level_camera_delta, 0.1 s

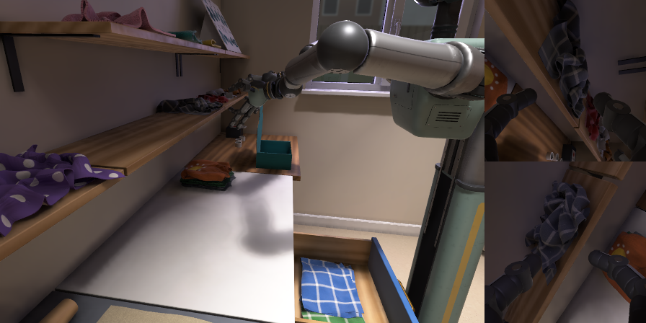R 16 107 1241, -92 34 17, 38 81 44, 45, tips 0 -32 145, 23 102 129, 0 30 146, -23 100 131. L -34 121 1074, -84 25 49, -4 -91 41, 54, tips 0 37 145, 23 -103 129, 0 -35 146, -23 -102 130. Base. Camera 1268, 1 32 95, 100 -2 0

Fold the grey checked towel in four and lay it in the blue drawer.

R501499499500500500499t500500500i500500500m500500500r500503497 L501499499500500500501t500501500i500501501m500500500r500500500 B500500500
